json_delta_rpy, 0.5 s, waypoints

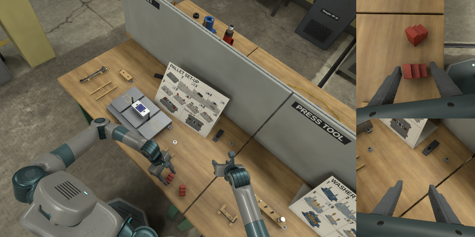R 554 -414 182, 48 22 -85, 42 -91 0, 60. L 409 -207 38, -7 -49 -87, -99 14 0, 66. Base. Camera 86 -272 1239, 49 13 -86, 42 -90 10

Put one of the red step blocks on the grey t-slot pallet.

{"right": {"position": {"x": 0.0, "y": 0.1, "z": 0.0}}, "left": {"position": {"x": -0.1, "y": -0.5, "z": -14.8}, "rotation": {"roll": -0.4, "pitch": -0.2, "yaw": 0.0}, "grip": 0.20}}
